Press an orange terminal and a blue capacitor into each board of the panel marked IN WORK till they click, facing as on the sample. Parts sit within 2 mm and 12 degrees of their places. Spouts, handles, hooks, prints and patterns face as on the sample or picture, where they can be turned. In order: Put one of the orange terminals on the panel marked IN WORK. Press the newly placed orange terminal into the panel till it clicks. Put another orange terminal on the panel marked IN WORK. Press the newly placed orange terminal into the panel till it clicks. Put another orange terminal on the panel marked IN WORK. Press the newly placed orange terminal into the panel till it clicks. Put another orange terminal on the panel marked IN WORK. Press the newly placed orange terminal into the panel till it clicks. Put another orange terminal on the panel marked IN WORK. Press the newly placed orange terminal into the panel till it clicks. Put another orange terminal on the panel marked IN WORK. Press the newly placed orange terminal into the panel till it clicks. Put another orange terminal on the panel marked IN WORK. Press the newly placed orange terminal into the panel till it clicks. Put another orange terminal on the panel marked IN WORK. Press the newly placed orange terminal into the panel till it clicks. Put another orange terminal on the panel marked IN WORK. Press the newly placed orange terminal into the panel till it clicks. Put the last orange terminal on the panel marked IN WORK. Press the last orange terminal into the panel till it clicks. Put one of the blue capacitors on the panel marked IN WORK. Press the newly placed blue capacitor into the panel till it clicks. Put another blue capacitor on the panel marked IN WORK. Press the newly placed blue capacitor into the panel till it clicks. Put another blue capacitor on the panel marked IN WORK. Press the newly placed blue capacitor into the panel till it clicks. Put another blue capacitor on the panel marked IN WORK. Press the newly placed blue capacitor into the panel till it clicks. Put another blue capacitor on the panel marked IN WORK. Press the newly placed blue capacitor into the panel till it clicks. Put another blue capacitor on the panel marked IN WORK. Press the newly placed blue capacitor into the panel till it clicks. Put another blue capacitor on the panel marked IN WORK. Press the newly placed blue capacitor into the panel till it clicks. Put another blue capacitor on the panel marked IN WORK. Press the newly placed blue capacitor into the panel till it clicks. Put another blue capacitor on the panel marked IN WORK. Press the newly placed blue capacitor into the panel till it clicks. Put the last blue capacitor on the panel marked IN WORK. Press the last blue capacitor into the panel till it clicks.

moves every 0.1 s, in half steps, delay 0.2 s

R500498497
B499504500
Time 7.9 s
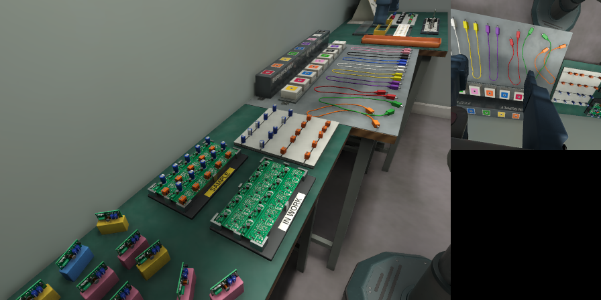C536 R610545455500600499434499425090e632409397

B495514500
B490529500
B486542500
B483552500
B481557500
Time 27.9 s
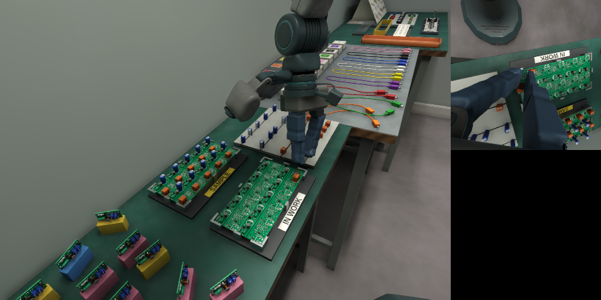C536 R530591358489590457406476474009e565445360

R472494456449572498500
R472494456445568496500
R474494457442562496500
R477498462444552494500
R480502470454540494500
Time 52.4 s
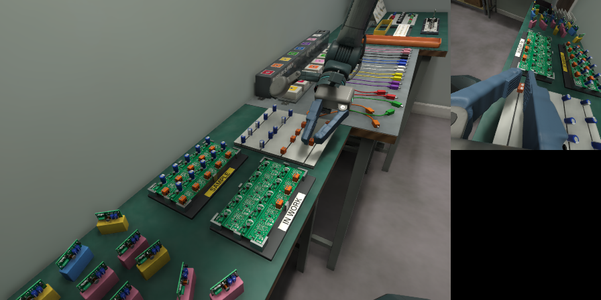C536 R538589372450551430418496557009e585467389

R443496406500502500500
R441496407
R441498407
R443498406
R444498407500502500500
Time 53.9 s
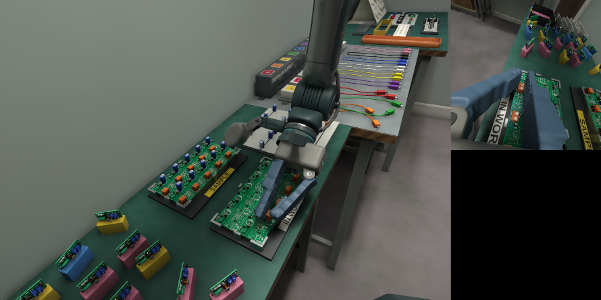C536 R507593326449551431419497558009e553467361

hold
hold
R504498502
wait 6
R500504500500502500500
R500510500500504500500
R500512500
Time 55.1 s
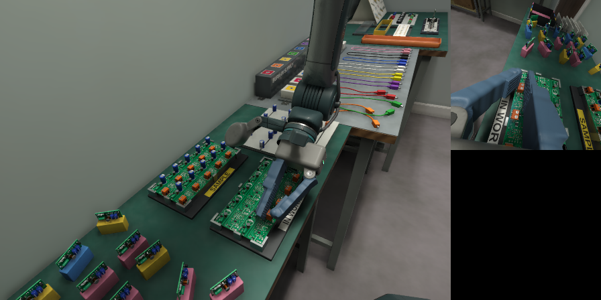C536 R507593327449551431419497558009e553467361

R500510500
R502506499
hold
hold
R502500499500500500510
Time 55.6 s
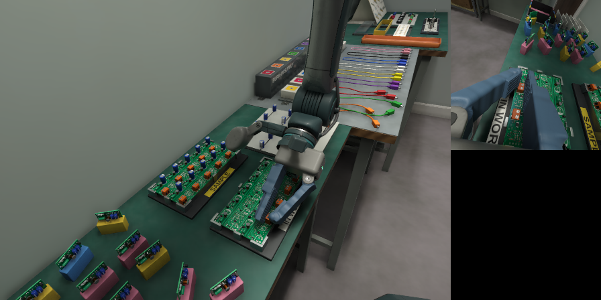C536 R507596327448551432420497559009e553470361

R502500499500500500505
hold
hold
hold
R501494502
R501490502
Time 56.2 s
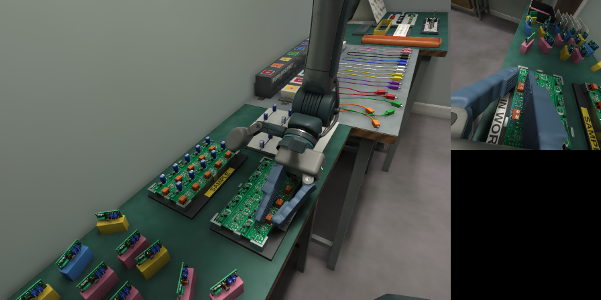C536 R507596327448551432420497559014e553470361

R500482500
R506478501
R512480503
R518486504
R521494505
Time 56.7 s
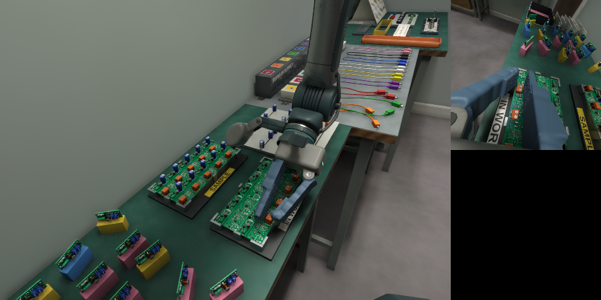C536 R508592327448551432420497560014e554466361

R518502504
R510512500
R503520498
R500526497
R499530496
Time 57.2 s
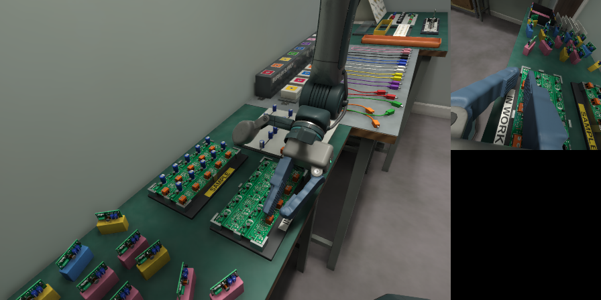C536 R511593328447551432420496559014e555467363

R498530494
R499522496
R500508497
R500502497
R502500499
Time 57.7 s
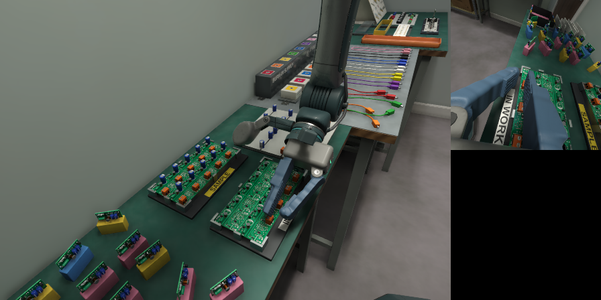C536 R511593328447550431420497559014e555468364

hold
hold
R502490499
R503480500502502499504
R506482505
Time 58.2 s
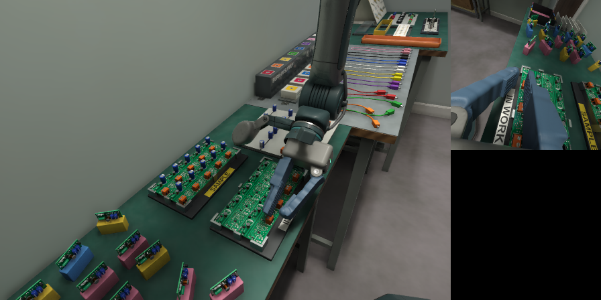C536 R511593328448551432420497559014e555467363

R513492518
R528498544
R543496568
R554496587
R560496595
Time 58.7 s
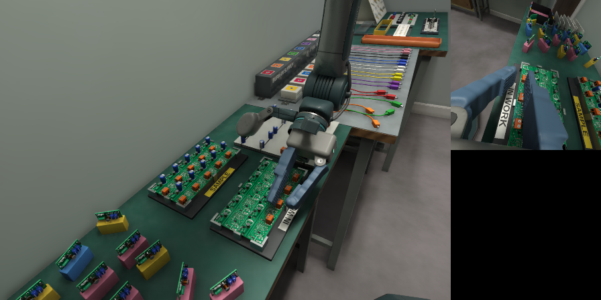C536 R517591339447552433420497560018e561464369

R561498599500502500500
R561498599
R560498598500502500500
R560500598
R560500598
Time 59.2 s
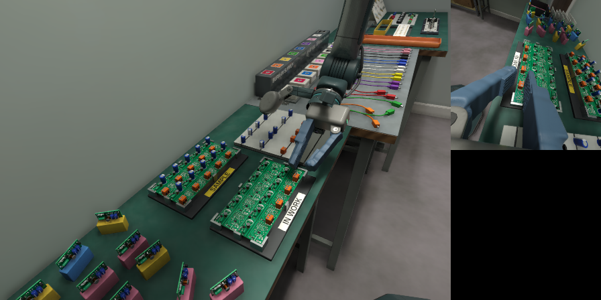C536 R532591362446551433421497561018e579466386

R560500598500502500500
R559498596
R559498596
R557498597503502500500
R557500597
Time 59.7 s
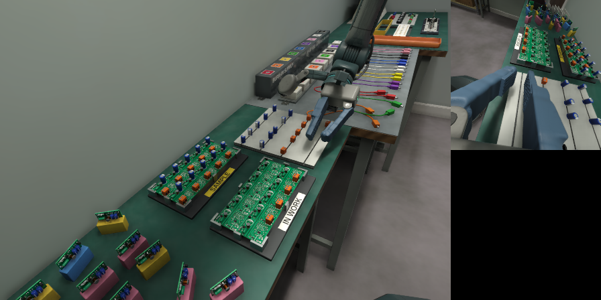C536 R550591391446551433421497562018e597471396

R554502590
R547506577
R531508552
R517510527
R506508508
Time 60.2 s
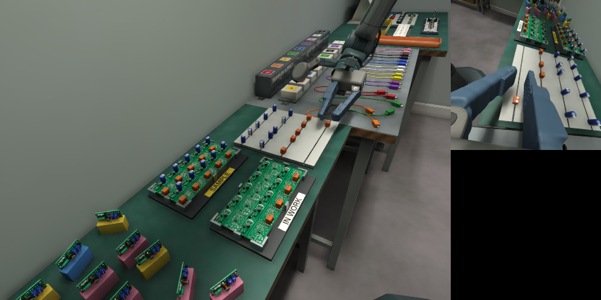C536 R562592410445551434422496562018e609479402

R500504500500502500500
R500502497
R500500497
hold
hold
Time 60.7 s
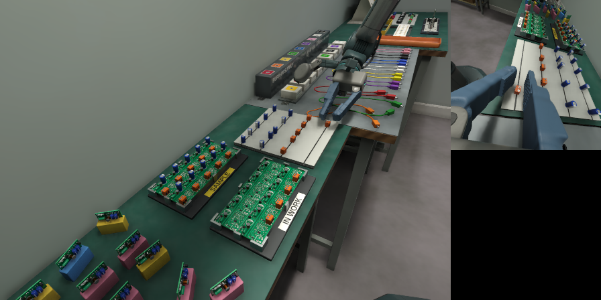C536 R563594412444551434422496563018e610482403

hold
hold
R499496496
R498496494
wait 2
R500498497
hold
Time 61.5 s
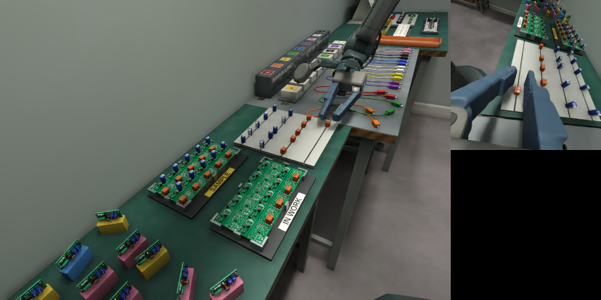C536 R562594411444551434422496563018e610481403

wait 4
R500510497500502500500
R502522496500504500500
R504524495
R504514495502502499500
R504504495
hold
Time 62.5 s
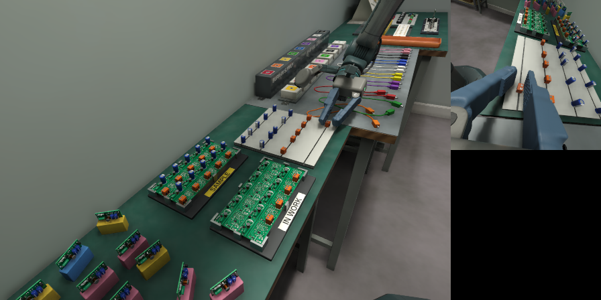C536 R563598411443551436424497564018e610485403

hold
hold
R499498498500500500481
hold
hold
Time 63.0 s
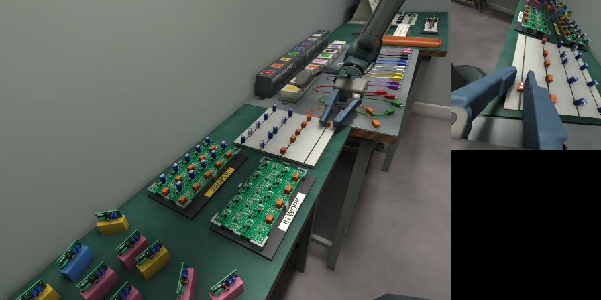C536 R563599411443552436424497565018e610485403

hold
hold
hold
hold
hold
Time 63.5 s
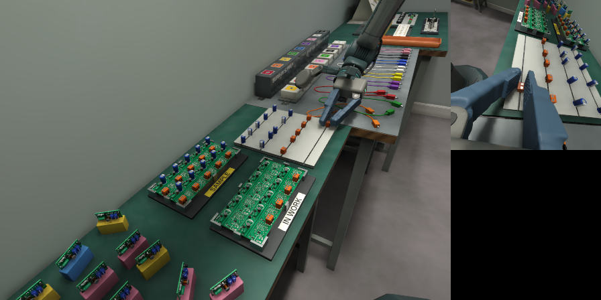C536 R563599411443552436424497565010e610485403

R500488497
R500474497
R498462494
R495460486
R483466470
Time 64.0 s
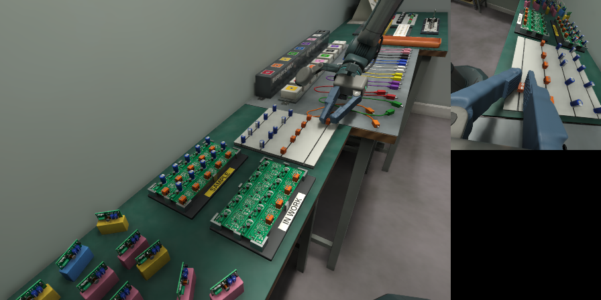C536 R563594411443552436424497565009e610481403

R468476447500498500500
R454484424500496500500
R446492413
R442496408498498501500
R444496407498498501500
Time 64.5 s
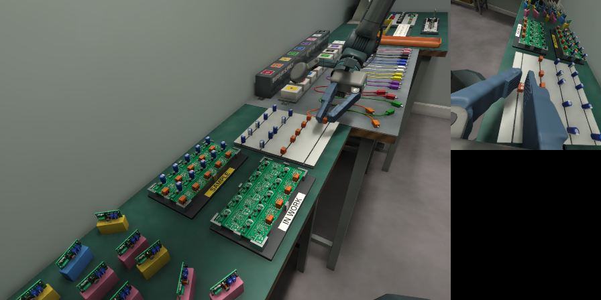C536 R552589394444552435423497564009e602471398

R445496409500498500500
R445496409500498500500
R445496409500496500500
R444498407
R442498408500498500500
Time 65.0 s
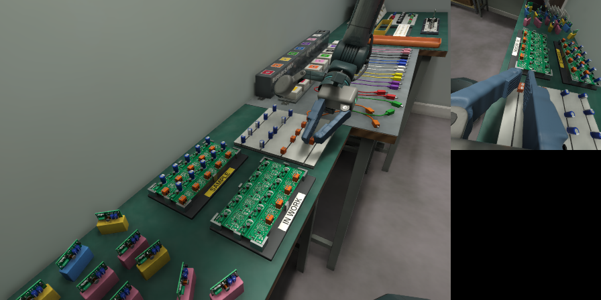C536 R537589371446552434421497562009e586466390

R443498410500498500500
R443496410
R445496409500498500500
R445498409
R445498409500498503500
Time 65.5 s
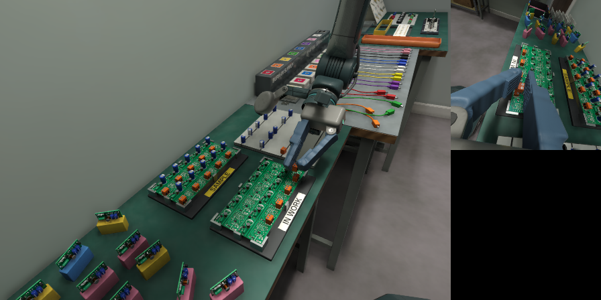C536 R522589350447552433420497560009e570463377

R443498410500498503500
R445498412500498500500
R447500415500498500500
R452504421
R462508439
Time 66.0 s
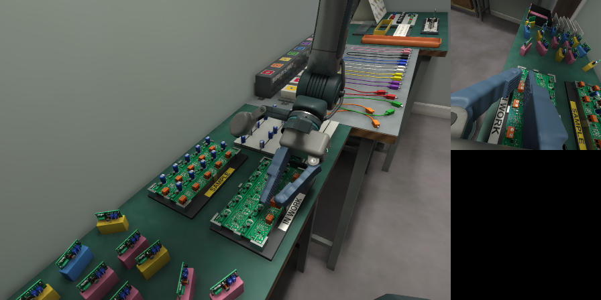C536 R505590324449552432419497559009e554463360

R477510462
R493510483498498501500
R499508496
R501504502500500500500
hold
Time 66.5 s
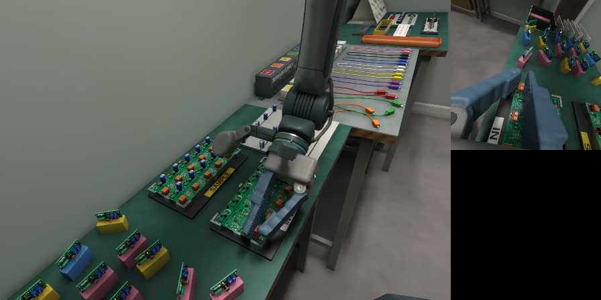C536 R501593317449551431418497558009e548467353

hold
hold
hold
R504498502
hold
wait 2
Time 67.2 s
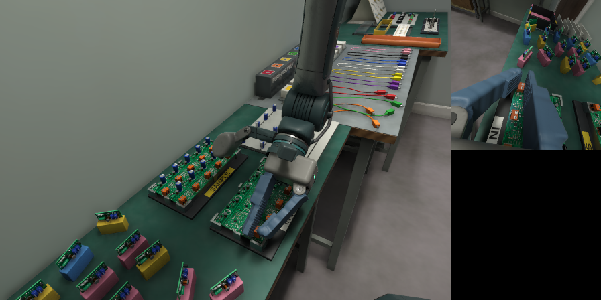C536 R501593318449551431419497558009e548467353

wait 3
R503504500499502498500
R500510500498504497500
R500514500
R502512499500502500500
hold
R504504499
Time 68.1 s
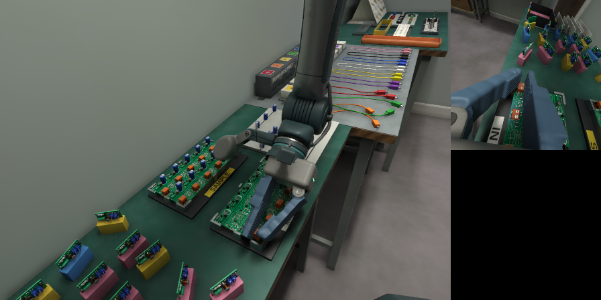C536 R500596318448551431420499560009e548469353

hold
hold
R504498499
R504494499
R504492499
hold
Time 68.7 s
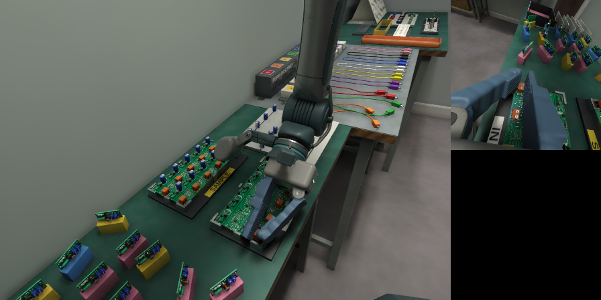C536 R501595318448552432420499560009e548469353

R503502498
R502508499
hold
hold
R503500500500500500510
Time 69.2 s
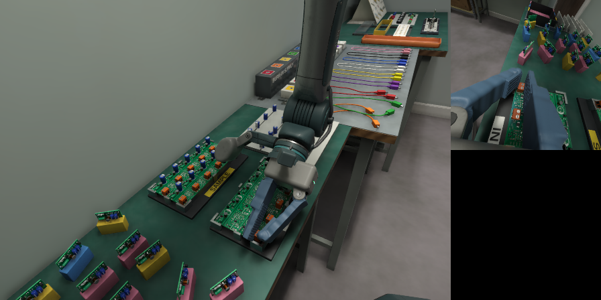C536 R501596318448551432420499560009e548470353

R503500500500500500505
hold
hold
hold
hold
hold
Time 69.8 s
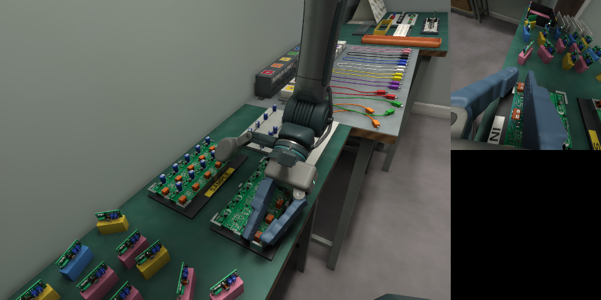C536 R501596318448551432420499560014e548470354

hold
R501496502
R501488502
R503478500
R508478501
R515482504
R519490506
R519498506
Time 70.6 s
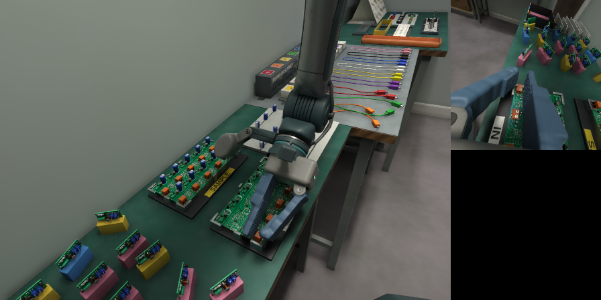C536 R502593318448551432420499560014e549466354

R512508503
R506516501
R502522499
R501530494
R501530494502500496500
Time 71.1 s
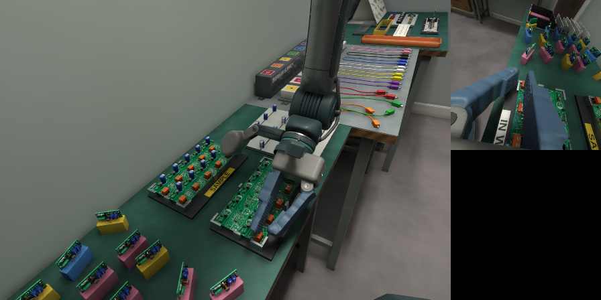C536 R504593319447550431420498560014e550468356

R501528494
R500516497
R502504499
R503502498
hold
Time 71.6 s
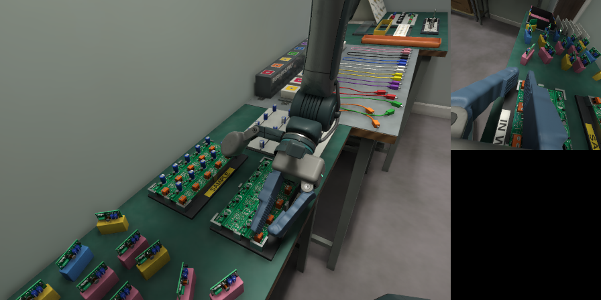C536 R504593319448550431420499560014e550468356

R503502498
hold
R503500498
R503490498
R504482499502500499504
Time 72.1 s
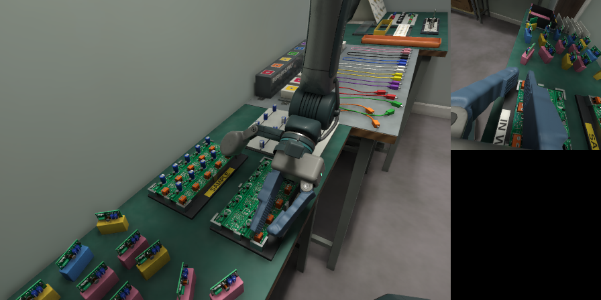C536 R504593319448551432420499560014e550467355

R504484502503496500500
R506494508508492501500
R510500520522482503500
R514498532534470505500
R521498542545456507500
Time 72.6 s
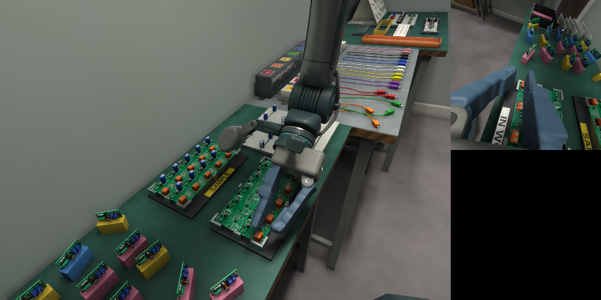C536 R505592321452556433416494554018e551462355

R525502551551446505500
R527504557552438504500
R526502558550432503500
R526502558544428500500
R526500558540426497500
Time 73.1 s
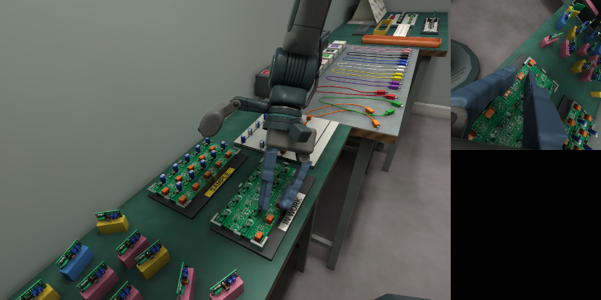C536 R511592333480582446403477502018e554451350

R526500558536424495500
R527500557534422492500
R528500559529422489500
R527498557527422485500
R528498559524422482500
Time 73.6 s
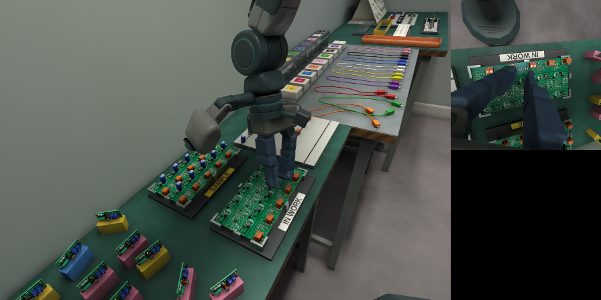C536 R519593350517596476430494429018e552449344

R527498557522420479500
R528498559518420477500
R527496560517422473500
R528496559515424467500
R528496559514426462500
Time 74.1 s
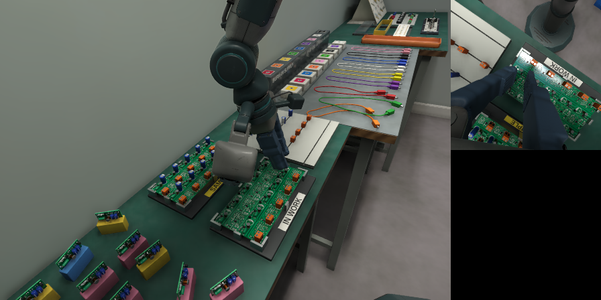C536 R526593366540591513494516401018e547453339

R527494560514428458500
R527494560512430456500
R526494558512434452500
R526494555511438447500
R521496549510448450500
